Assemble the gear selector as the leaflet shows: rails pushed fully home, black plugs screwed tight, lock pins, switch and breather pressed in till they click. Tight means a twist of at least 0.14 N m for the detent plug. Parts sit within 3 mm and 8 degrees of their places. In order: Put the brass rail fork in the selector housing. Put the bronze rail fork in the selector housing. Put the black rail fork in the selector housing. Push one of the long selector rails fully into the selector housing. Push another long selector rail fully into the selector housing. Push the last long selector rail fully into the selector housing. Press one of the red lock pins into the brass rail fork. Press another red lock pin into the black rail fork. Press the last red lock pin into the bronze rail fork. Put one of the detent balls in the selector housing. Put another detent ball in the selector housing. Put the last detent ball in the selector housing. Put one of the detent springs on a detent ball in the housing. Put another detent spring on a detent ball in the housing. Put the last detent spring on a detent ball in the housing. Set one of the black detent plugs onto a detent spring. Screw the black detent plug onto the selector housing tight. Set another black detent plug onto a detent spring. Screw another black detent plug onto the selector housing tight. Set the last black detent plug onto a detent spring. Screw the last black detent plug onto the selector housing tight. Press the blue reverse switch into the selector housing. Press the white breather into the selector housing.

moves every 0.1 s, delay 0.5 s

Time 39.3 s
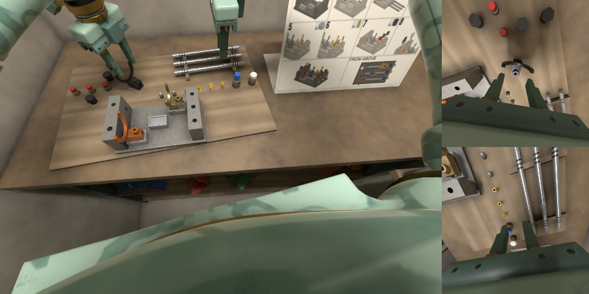C566 R502577356500600500485500599030e567519324 L433583348500600500540500592046e404542283

L501524499500499500500
L500526499
L500525500
L501521500
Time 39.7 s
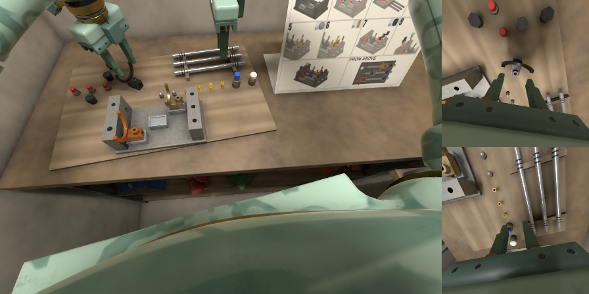C566 R502577356500600500485500599030e567519324 L433584348500600501540499592046e404542283

L501512499
hold
hold
hold
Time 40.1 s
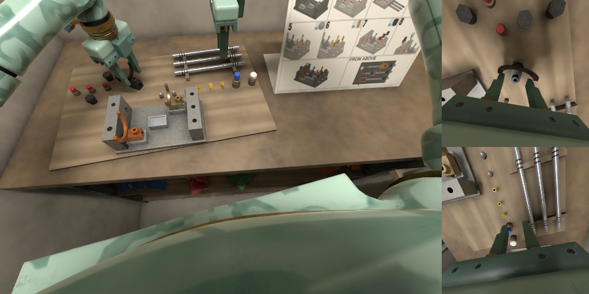C566 R502577356500600500485500599030e567519324 L433593348500600500539500592046e404548282

L500499500500499500460
L500499500500499500460
L500499499500500500460
L500499499500501500490
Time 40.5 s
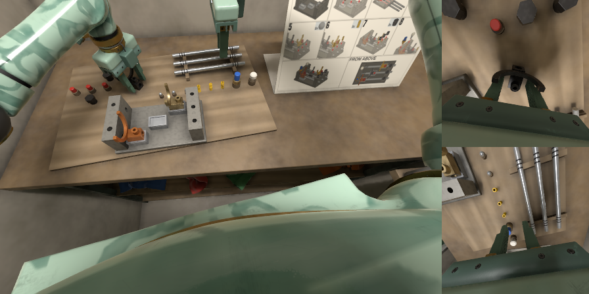C566 R502577356500600500485500599030e567519324 L433599348500600501539499592046e405551281

L500493499500500500490
L501482498500499500490
L508476487499495501500
L521479469498488502500
